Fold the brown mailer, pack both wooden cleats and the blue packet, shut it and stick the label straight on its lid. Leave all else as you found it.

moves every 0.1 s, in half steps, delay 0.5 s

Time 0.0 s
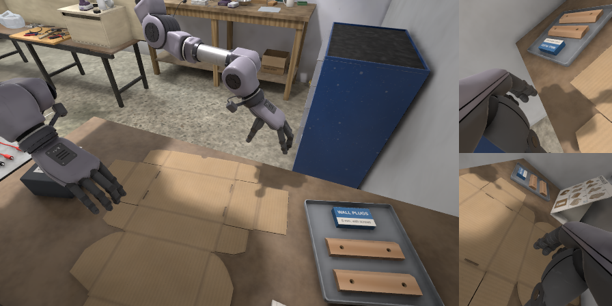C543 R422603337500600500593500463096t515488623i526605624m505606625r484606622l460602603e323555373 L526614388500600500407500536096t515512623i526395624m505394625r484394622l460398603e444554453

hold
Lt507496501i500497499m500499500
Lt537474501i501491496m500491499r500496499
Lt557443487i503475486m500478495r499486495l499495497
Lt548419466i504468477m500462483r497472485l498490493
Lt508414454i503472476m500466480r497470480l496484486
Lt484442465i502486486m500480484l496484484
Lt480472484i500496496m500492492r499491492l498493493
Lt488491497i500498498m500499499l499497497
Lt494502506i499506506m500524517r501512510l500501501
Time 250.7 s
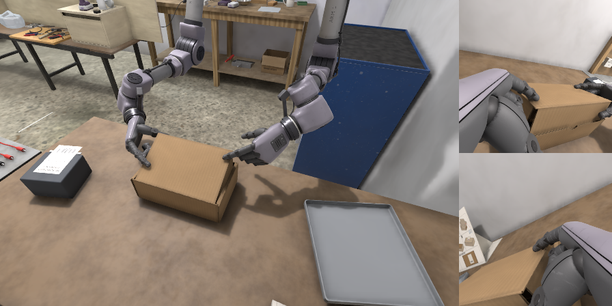C543 R446612376583538459453506412066t515490623i525599626m505544574r489540566l473538559e459580487 L502605374426557535542500591067t515512623i525405627m505456574r489460566l473462560e579583455

hold
Li500503501
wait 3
Li500502500
Li500501500
R501502504t500503500
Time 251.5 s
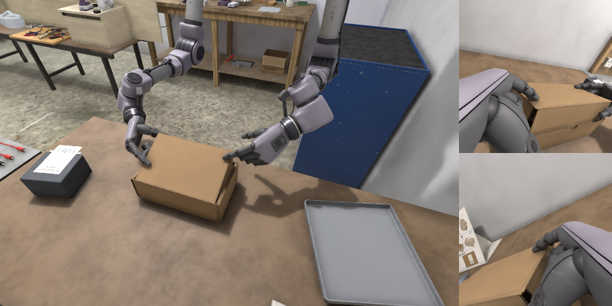C543 R446612376583537459453506412066t516490623i525597626m505544574r489540566l473538559e459580487 L503605374426557535542500591067t515512623i525405627m505456574r489460566l473462560e579583455

R502492516 Li500501500
R498482528t500502500
R474470539t500499500
R444460544t500496500i500497501 Li500501500
R423454548i501507499 L497508509500494500500
R422454547i501512498 L498514517500488500500
R450470532i501511497 L499520524501486499500
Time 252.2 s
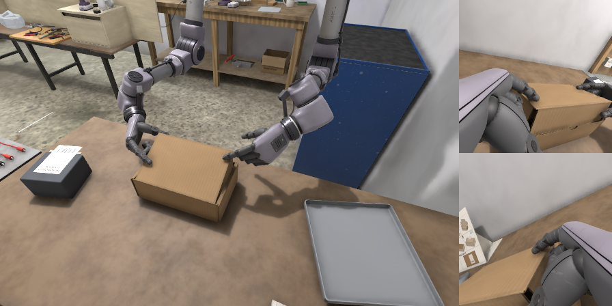C543 R447611378583538459453506412062t516492623i525594627m505544574r489540566l473538559e460580488 L503605373426557535542500591067t515512623i525405627m505456574r489460566l473462560e579583455

R482488513i501506498 L500522523501488499500i500503501
Rt499500500 L503524514500492500500
L504526510i499505501
L502528507
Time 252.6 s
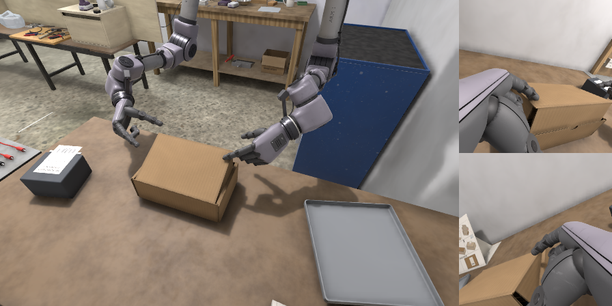C543 R435603387583538459453507412066t516488623i525596627m505544574r489540566l473538559e451580498 L502606374425557533540500592067t515512623i525404626m505456574r489460566l473462560e578583456

L502528507
L503526506
L501522504
L500516503
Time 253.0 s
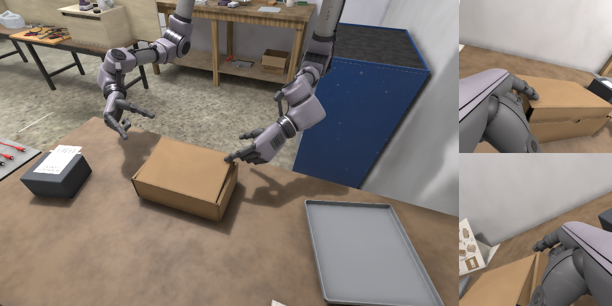C543 R430600390583538459453507412069t515488623i525600626m505544574r489540566l473538559e444578502 L503610378422557527533500594068t515512623i525403627m505456574r489460566l473462560e576582465

L499512501
L500510500
L500508500
L500510503
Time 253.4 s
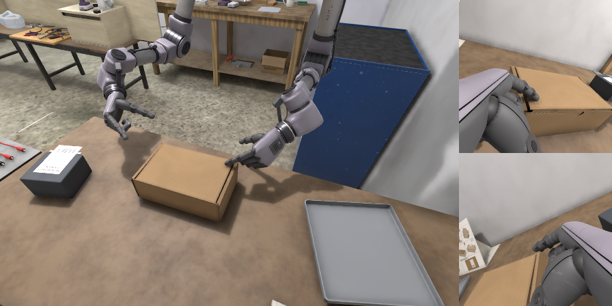C543 R430600390583538459453507412069t515488623i525600626m505544574r489540566l473538559e444578502 L503615379422557527533500594067t515512623i525405627m505456574r489460566l473462560e577582465

Li500501500
L500508503
R499500501
hold
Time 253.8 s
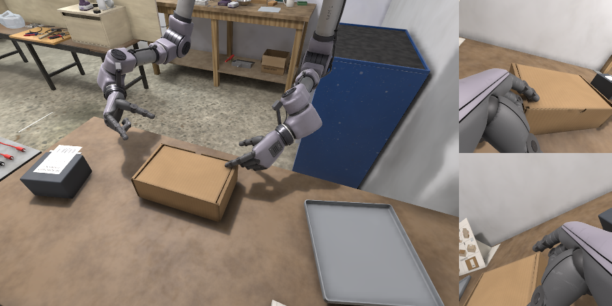C543 R430600390583538459453507412069t515488623i525600626m505544574r489540566l473538559e444578502 L503617379422557527533501594066t515512623i525406627m505456574r489460566l473462560e577582465

hold
hold
R499500501
hold
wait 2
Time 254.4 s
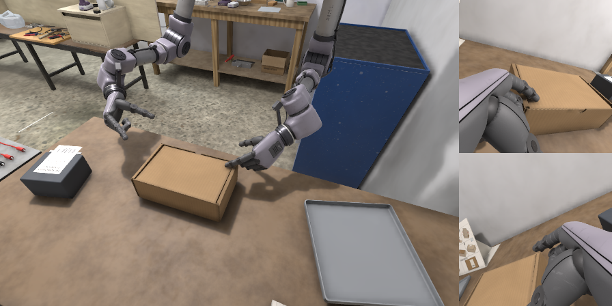C543 R430600390583538459453507412069t515488623i525600626m505544574r489540566l473538559e444578502 L503618379422557526533502594066t515512623i525406627m505456574r489460566l473462560e577582465

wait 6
Li500502501
hold
hold
Li500501500
Li500500499
Li500499500
Li500499500
hold
